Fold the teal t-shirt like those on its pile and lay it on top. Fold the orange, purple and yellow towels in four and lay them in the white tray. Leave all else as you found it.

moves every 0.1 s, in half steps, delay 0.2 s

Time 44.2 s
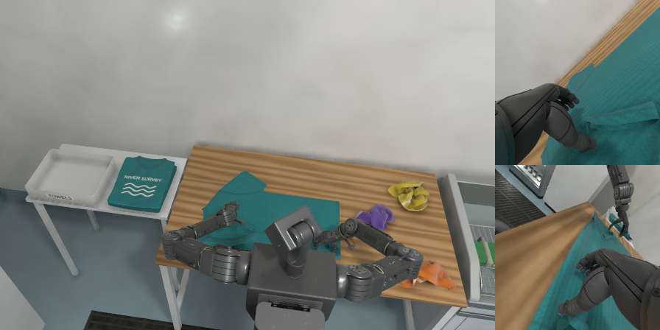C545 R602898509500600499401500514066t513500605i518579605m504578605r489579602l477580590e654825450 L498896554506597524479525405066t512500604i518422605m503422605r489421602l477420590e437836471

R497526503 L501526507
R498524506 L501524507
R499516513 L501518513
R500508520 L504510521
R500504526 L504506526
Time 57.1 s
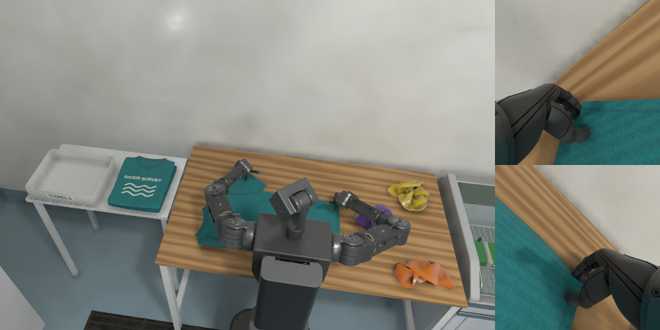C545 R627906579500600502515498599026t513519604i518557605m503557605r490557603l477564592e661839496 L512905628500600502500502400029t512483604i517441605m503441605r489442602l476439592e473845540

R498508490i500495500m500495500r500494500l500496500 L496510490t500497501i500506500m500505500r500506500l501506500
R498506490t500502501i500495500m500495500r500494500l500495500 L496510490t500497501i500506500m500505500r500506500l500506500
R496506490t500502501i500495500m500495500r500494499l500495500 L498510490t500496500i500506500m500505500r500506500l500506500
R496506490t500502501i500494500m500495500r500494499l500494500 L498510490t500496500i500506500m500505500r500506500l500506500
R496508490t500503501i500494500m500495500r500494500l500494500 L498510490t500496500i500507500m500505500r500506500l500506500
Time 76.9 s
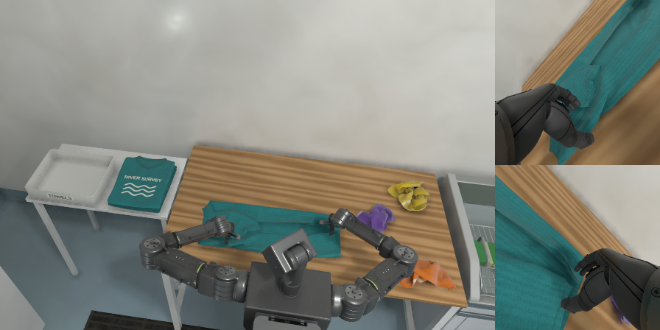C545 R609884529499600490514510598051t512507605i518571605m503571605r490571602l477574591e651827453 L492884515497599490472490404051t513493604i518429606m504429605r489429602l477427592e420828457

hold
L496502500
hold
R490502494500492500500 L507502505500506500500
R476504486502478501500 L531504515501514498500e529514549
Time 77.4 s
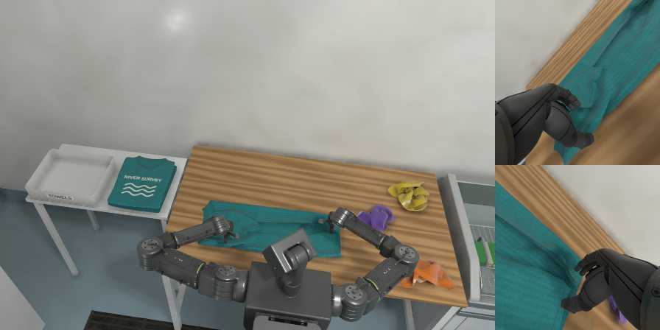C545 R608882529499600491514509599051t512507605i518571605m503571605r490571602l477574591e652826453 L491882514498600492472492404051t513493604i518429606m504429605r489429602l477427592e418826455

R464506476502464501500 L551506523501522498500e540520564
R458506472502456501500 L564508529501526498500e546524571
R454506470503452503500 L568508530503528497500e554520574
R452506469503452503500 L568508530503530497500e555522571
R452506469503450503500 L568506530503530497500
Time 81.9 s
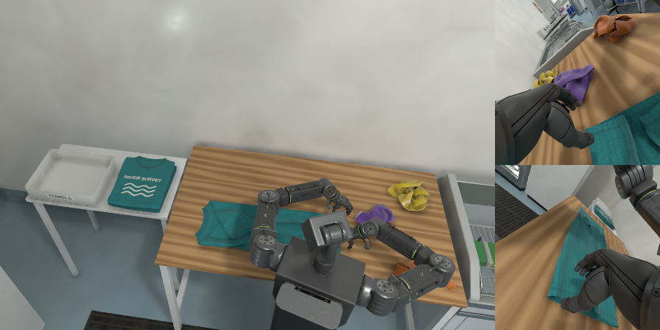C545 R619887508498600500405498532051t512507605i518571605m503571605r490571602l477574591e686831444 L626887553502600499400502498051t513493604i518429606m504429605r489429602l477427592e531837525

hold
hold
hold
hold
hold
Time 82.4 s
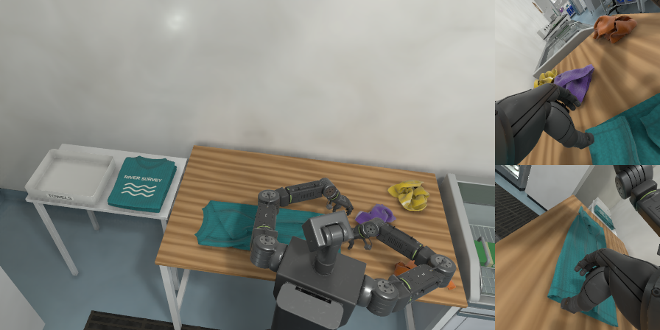C545 R619887507498600500405498532051t512507605i518571605m503571605r490571602l477574591e686831444 L626887553502600500400502498051t513493604i518429606m504429605r489429602l477427592e531837525

hold
R490514504 L487514499
R483530510500498500500 L480528500
R476542516500496500500 L473540502500502500500
R474544520 L471544503
R474544520501496498500 L469546502
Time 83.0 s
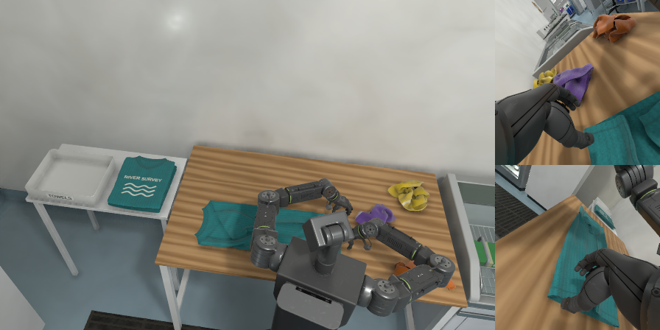C545 R619889508498600500405498532051t512507605i518571605m503571605r490571602l477574591e685832445 L625889553502600500400502498051t513493604i518429606m504429605r489429602l477427592e530838525

R475544518 L469546502500502500500
R475546518501496498500 L471546503
R476544516500496500500 L473544502502502501500
R482536512 L480536502
R487528505 L487528501
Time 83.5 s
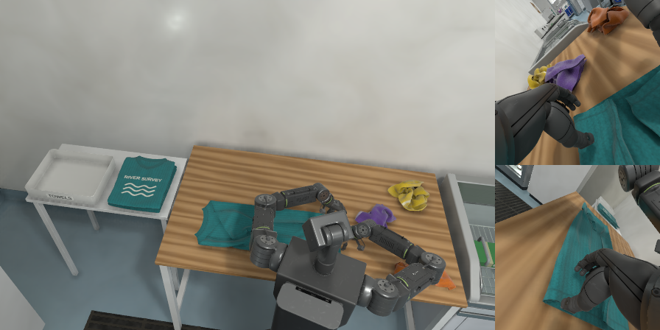C545 R614898512498600500404498529051t512507605i518571605m503571605r490571602l477574591e680837450 L620898554502600499400502499051t513493604i518429606m504429605r489429602l477427592e527843524

R493522501 L493522497
R496520498 L495518496
R497518497 L495516496
R497518497 L496516498
L497512497
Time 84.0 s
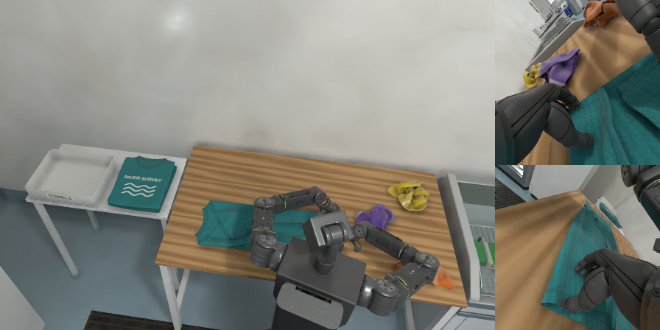C545 R612904514498600500404498528051t512507605i518571605m503571605r490571602l477574591e677841452 L618904555502600500400502500051t513493604i518429606m504429605r489429602l477427592e527846522

Lm499500500
hold
R498508499500500500500t501501500 Lt500500501
hold
Rt502501500 Lt500499501
R496508498t501505500i500495500m500495500r500495500l500494500 L494508498t500495500i500505500m500505500r500505500l500505500
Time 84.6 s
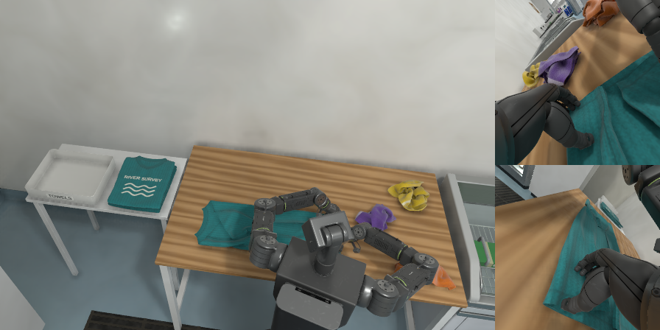C545 R612905514498600500404498528051t512507605i518571605m503571605r490571602l477574591e677841453 L618905555502600500400502500052t512493604i518429605m503429605r489429602l477427592e528847522

R494508500 L492510499t500496500
R491508501m500495500r500495500l500494500 L488510497r500505500l500505500
R491508501i500495500m500495500r500495500l500494500 L488510497t500496500i500505500m500505500r500505500l500505500
R489508500i500495500m500495500r500495500l500494500e497504503 L487508499t500496500i500505500m500505500r500505500l500505500
R489508500t500501500i500495500m500495500r500495500l500494500 L487508499t500496500i500505500r500505500l500505500
R489508500i500494500m500495500r500495500l500495500 L486510498t500495500i500505500m500504500r500505500l500505500
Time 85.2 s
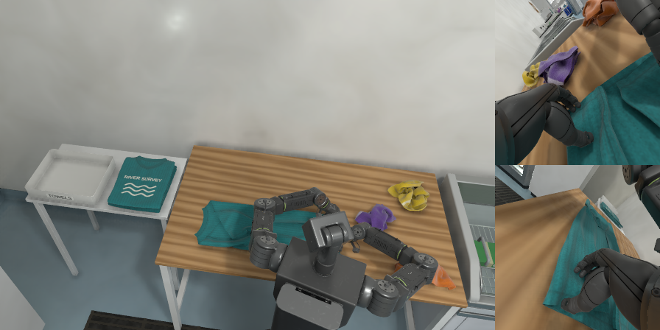C545 R611905514498600501404498528047t512507604i518566606m503566605r490566602l477566591e677842453 L617905555502600500400502500045t512491605i517433605m503433605r489434602l477433592e527847522

R489508500i500494500m500495500r500495500l500495500 L486510498i500505500m500504500r500505500l500505500
R489508500t501502500i500494500m500495500r500495500l500495500 L486510498t500495500i500506500m500504500r500504500l500505500
R489508500i500494500m500495500r500495500l500495500 L486510498t500495500i500506500m500504500r500504500l500505500
R489508500i500493499m500495500r500495500l500495500 Lt500495500i500506500m500504500r500504500l500505500
R491508501i500493499m500495500r500495500l500495500 L488510497t500495500i500506500m500504500r500504500l500505500
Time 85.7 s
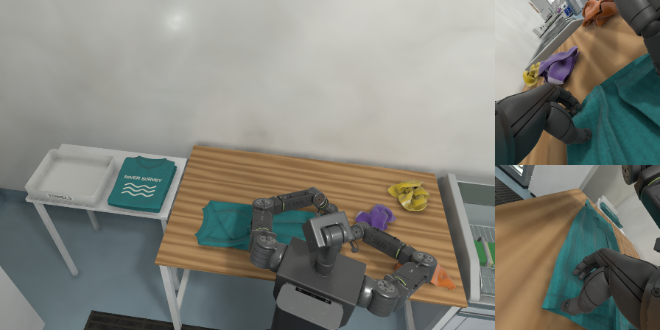C545 R610905514498600501404498528043t512504604i518560606m503561605r490559602l477558591e676841454 L616905555502600500400502500035t513486605i517438606m503439605r489441602l477440592e525847522

R491508501i500493499m500495500r500495500l500496500 L486510496t500495500i500507499m500504500r500504500l500505500
R491508501i500495500m500495500r500495500l500496500 L486510496t500495500i500507499m500504500r500504500l500505500
R489508500i500496500m500495500r500495500l500495500 L486510498t500495500i500507499m500504500r500505500l500505500
R489508500i500495500m500495500r500495500 L487510499t500495500m500504500r500505500l500505500
R488508502i500495500m500495500r500495500l500495500 L487510499t500495500i500505500m500504500r500505500l500505500
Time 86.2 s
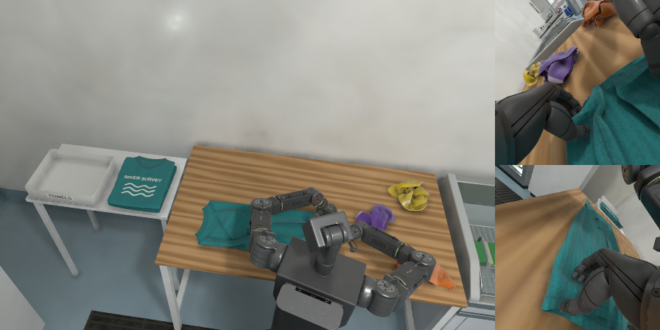C545 R608905515498600501404498528036t512504604i518552605m503553605r490551602l477551592e675841455 L614905555502600500400502500022t513479605i517444605m503445605r489448602l476449592e524847522

Ri500495500m500495500r500495500l500495500 L486510498t500494500i500505500m500504500r500505500l500505500
R489508500i500495500m500495500r500494500l500495500 L486510498t500494500i500506500m500505500r500505500l501505500
R489508500i500495500m500495500r500494500l500495500 L486510498t500494499m500505500r500505500l501506500
R491508501i500495499m500495500r500495500 Lt500493499i500502499m500505500r500506500
Ri500495499m500495500 L490510498t500493499i500501499m500506499r501506500
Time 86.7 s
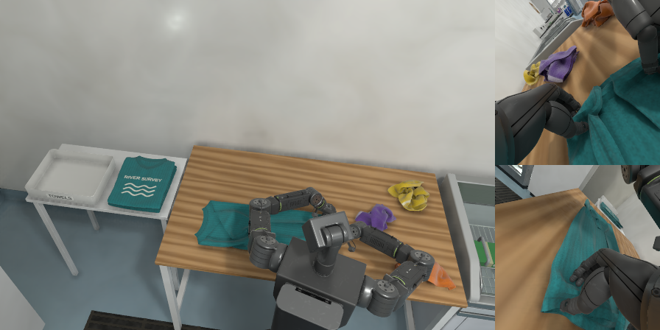C545 R607905515498600501404498528029t512504604i518545606m503546605r489543603l476543592e674841456 L613905555502600500400502500012t512474605i517448606m503450605r489454602l476456592e522847522

Ri500496499m500495500 L492510499500500500500t500498499m500506499
Rt500514500i500498500m500499500 Lt501493498i500505499m500503499r501500499l500497500
Rt501528497i499492497m501495498 Lt502480493i500512496m501506497
Rt503540491i498486493m501492496 Lt504469486i499517493m501508495
Rt504540487i498485491m501489495 Lt505466483i499518492m501509495
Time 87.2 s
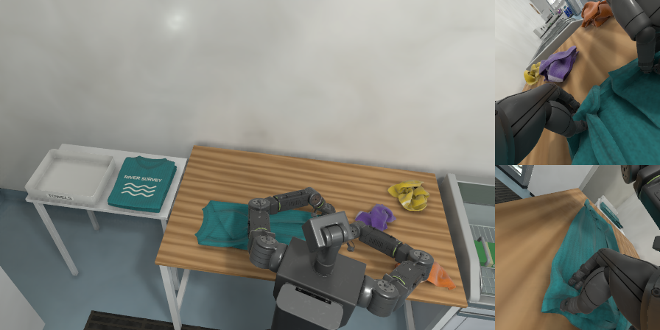C545 R606905516498600501404498528022t513505604i518539604m503540605r489539603l476540592e674841457 L612905555503600501400503500009t512473605i517449606m503454606r490460603l477460592e521847522

Rt504533487 Ll500499500
hold
Rt504532487
Li500517493m500509496r500502500
hold
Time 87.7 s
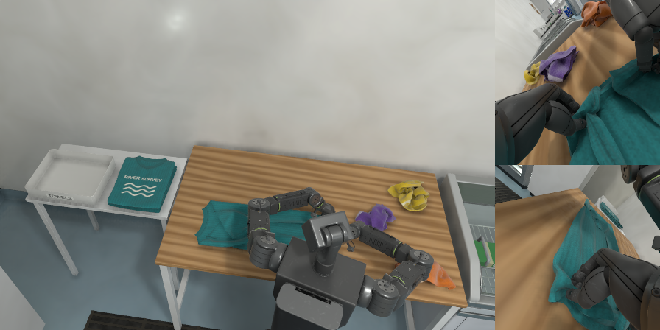C545 R606905516498600501404498528002t512522604i517536603m504537604r489539603l476540592e674841457 L612905555502600500400502500004t512469604i517452605m504454605r490457603l477457592e521847522

L494508498l500501500
R494502498 L494502500m501510495r500503499e523496501
R494494498 L494496500t506468483i500517492e521492502
R493488497499500497500 L494490500498500499500
R493484495 L494484500
R493482495 L493482497499500497500i495516493
R493480495499500497500 L493478497i494515493r502507497
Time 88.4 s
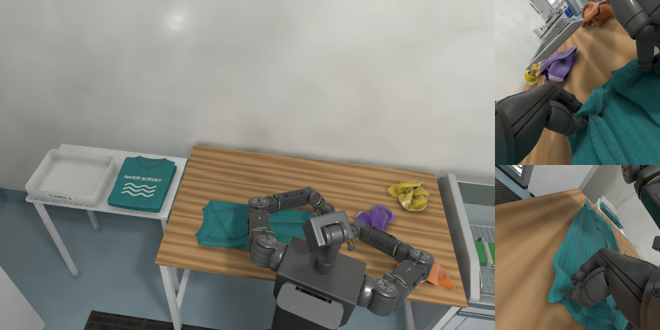C545 R606904516499600500404499528002t512522604i517537604m504538605r489539603l476540592e674841457 L612904555502600500400502500003t513470605i522454605m505454605r489457603l477458592e521846523

R491472496498500495500 L492472499502500496500t503467483
R487466499499500493500 L488466502502500496500i492514494
R485460500498500490500 L485460500500500494500
R483458499498500490500 L483458499500500494500i494516493
R481458499498500490500 L483456499499500493500i498519491l500501500
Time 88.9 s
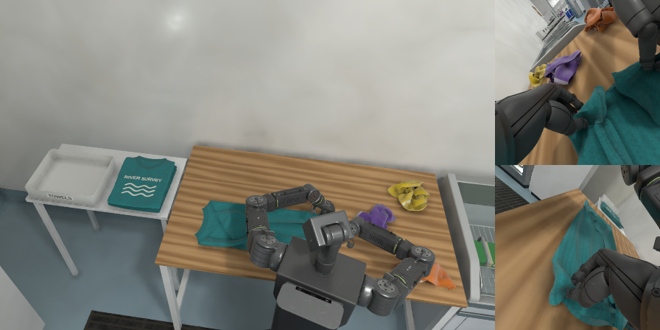C545 R605899516502600500404502528002t512522604i517537604m504538605r489539603l476540592e674838458 L611899556504600500400504500003t513469605i520452606m505454605r490458603l477458592e518844523

R483458499498500490500 L483456499500500494500
R483458499498500490500e492470518 L485458500500500494500
R485460500497500492500 L485460500500500494500
R487470499 L487472499
Li496517492
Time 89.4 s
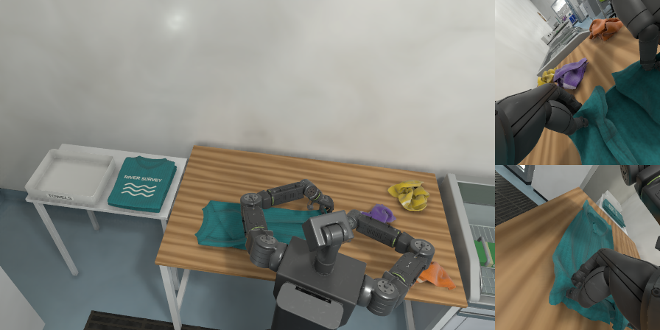C545 R602890516508600498404508528002t512522604i517537604m504538605r489539603l476540592e673832462 L608890556509600500400509500003t515469605i520453606m505454605r490459602l477459592e513841524

hold
hold
Li498518491
hold
R496502498501500498500
L497500497
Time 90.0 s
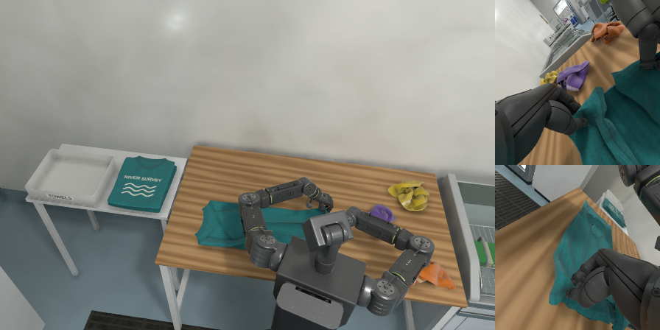C545 R602887516509600497404510528002t512522604i517537604m504538605r489539603l476540592e672829463 L607887556510599500401510500003t514468604i518452606m505454605r490460602l477459592e511840524

Lm499511495
L498498495
hold
hold
Lt502468483
Li499519492
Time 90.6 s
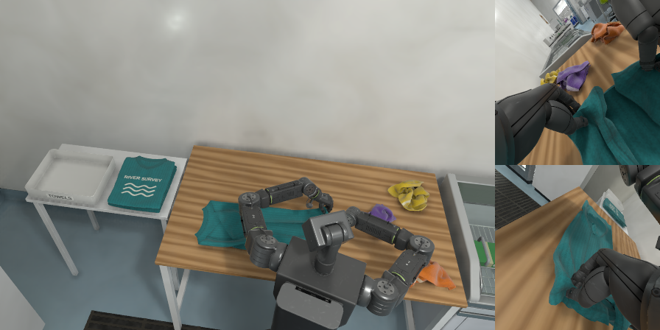C545 R602887516510599497404510528002t512522604i517537604m504538605r489539603l476540592e672829463 L607887556510599500401510500002t515468604i518452605m502456605r490460602l477459592e511840524

hold
hold
hold
Li500519491l500501500
hold
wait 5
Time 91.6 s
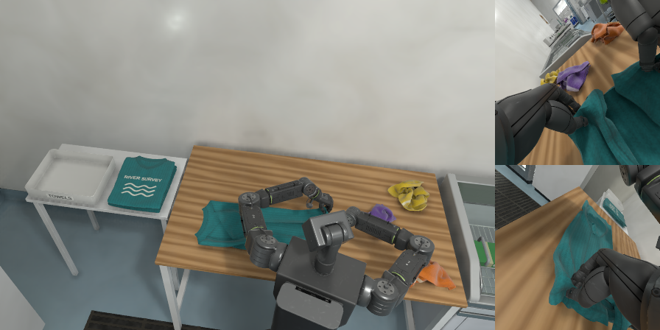C545 R602887516510599497404510528002t512522604i517537604m504538605r489539603l476540592e672829463 L607887556510599500401510500001t515468605i517453606m502456605r490461602l477460592e511840524

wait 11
R486486498499498497500 L485486500499502497500
R474472500 L476472501500502496500
R462460502498498495500 L469460502500502494500
R458456502499498493500 L464456502500502494500e490482504
R460454503499496493500 L464454502500504494500
R460454503499496493500 L466456503500504494500
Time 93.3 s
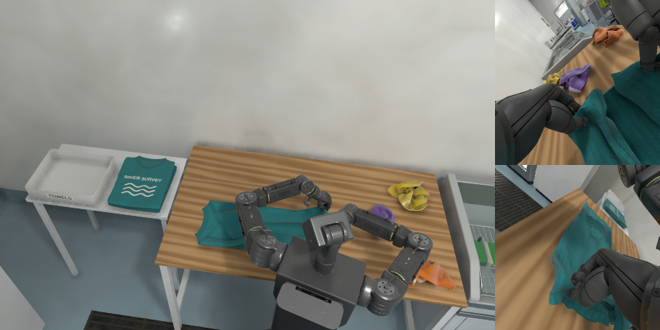C545 R598883516512599497404512527002t512522604i517537604m504538605r489539603l476540592e670827466 L604882556513599500401513501001t515468605i517452606m502456605r490461602l477460592e508839524

R461454501 L467456501499504493500
R460456503498498495500 L464456502
R455458503499496493500 L459458505499504493500
R450462505498496490500 L453460504499504491500
R446464506498496490500e455472531 L448464504500504489500
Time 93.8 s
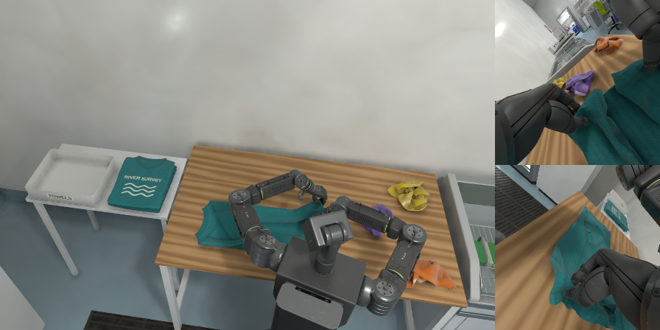C545 R591873517516599496404517524002t512522604i517537604m504538605r489539603l476540592e665821471 L598873557517599499401517503001t515468605i517452606m502456605r490461602l477460592e501836523

R444466505498496490500 L444466505500504489500
R444466505498496490500 L444466505500504489500
R446466504498496490500 L448468504499504491500
R462476504 L462476504499502493500
hold
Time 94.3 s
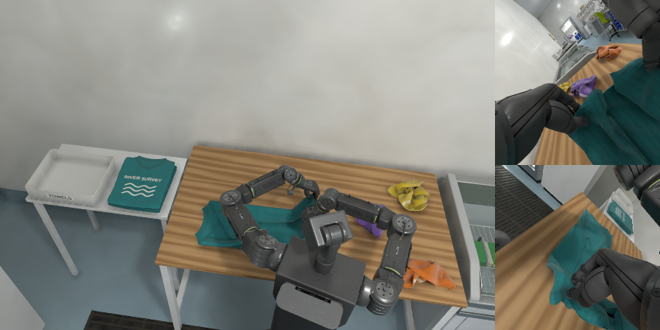C545 R581866519523597495405523521002t512522604i517537603m504538605r489539603l476540592e655814478 L588865558524597499403524506001t515468604i517452606m502456605r490461602l477460592e492834520

R490496498501500498500
hold
hold
hold
hold
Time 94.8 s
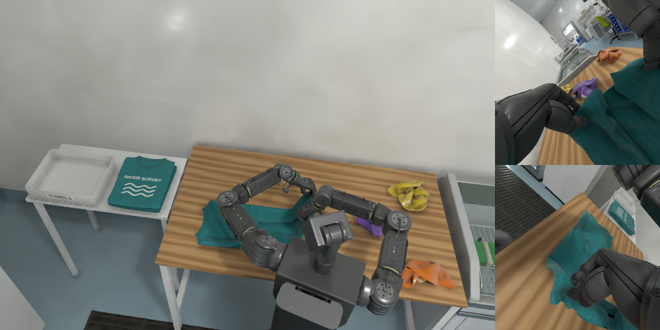C545 R577863519525597494406526520002t512522604i517537603m504538605r489539603l476540592e650812480 L585863559526597498404526507000t515467604i517452606m502456605r490461602l477460592e489834519

B500501500
B498507500
B495517500
B492527500
B490536500
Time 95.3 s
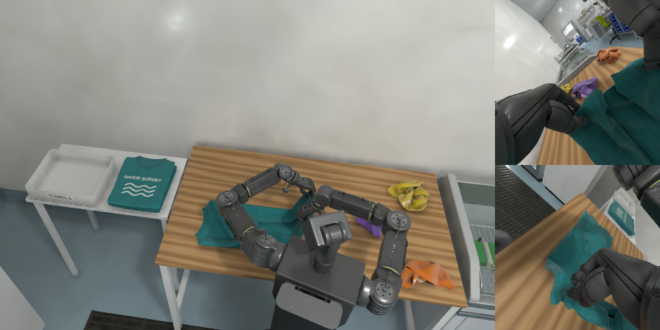C545 R577863519525597495405526520002t512522604i517537603m504538605r489539603l476540592e648812480 L584863559525597498404525507000t515467604i517452606m502456605r490461602l477460592e488834519

R491502501 B487544500
B485551500
B483557501
B483560500
B483561500
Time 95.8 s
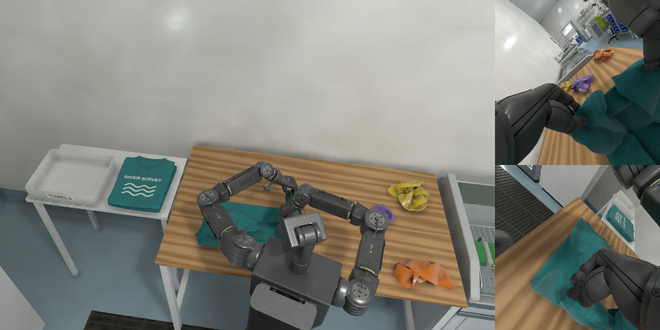C545 R553862520525597495405525521002t512522604i517537603m504538605r489539603l476540592e626812483 L560862560525597499403525507000t516467604i517452606m502456605r490461602l477460592e467834522

B483561499
B484558499
B484554499
B485550500
B487545499
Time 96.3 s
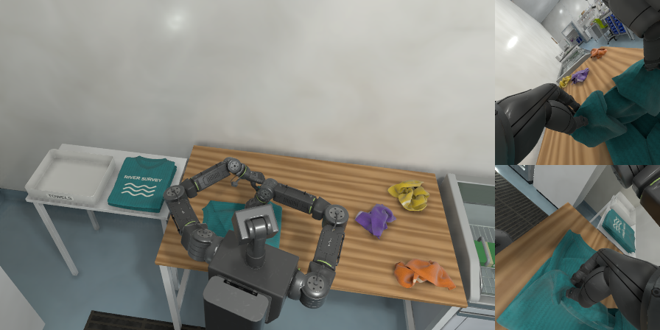C545 R517863527525597495406526521002t512522604i517537603m504538605r489539603l476540592e591813489 L525863567526597498404526507000t516467604i517452606m502456605r490461602l477460592e434834527

B490538499
B492528500
B494518500
hold
hold
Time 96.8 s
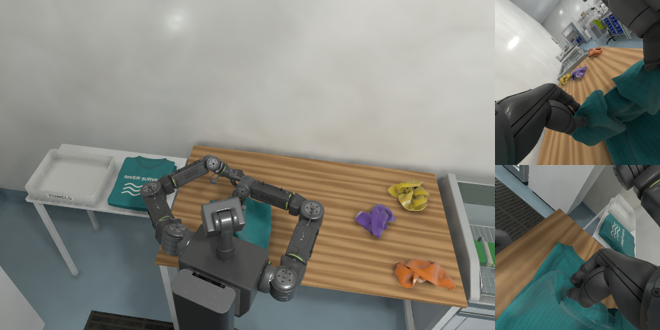C545 R496863530525597495406526521002t512522604i517537603m504538605r489539603l476540592e570812491 L504863570526597498404526507000t516467604i517452606m502456605r490461602l477460592e410834530

hold
hold
R493500497
hold
hold
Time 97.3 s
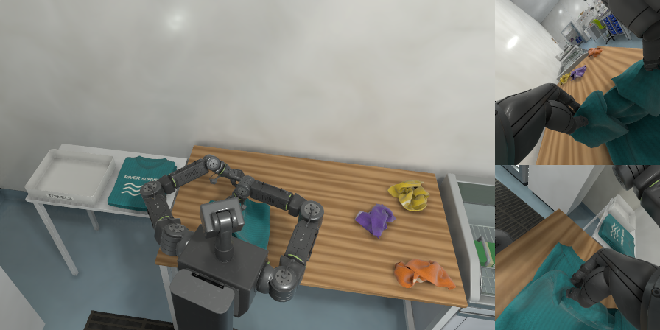C545 R497863530525597495406526521002t512522604i517537603m504538605r489539603l476540592e569813490 L504863570525597498404526507000t516467604i517452606m502456605r490461602l477460592e409834531

hold
hold
hold
hold
hold
hold
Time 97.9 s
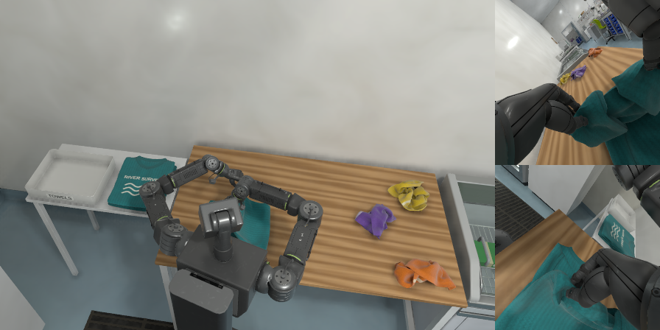C545 R496863530525597495406526521002t512522604i517537603m504538605r489539603l476540592e569813491 L504863570526597498404526507000t516467604i517452606m502456605r490461602l477460592e409834531

R487514501500498496500 L487514501500502496500
R477528503498494490500 L477528503499506491500
R467538506497492486500 L468540508499508487500
R464542509497492486500 L466544510500508485500
R464542509499492487500 L466544510500508485500
R465544507499492487500 L466544508500508485500
R467546506499492487500 L467546506499508487500
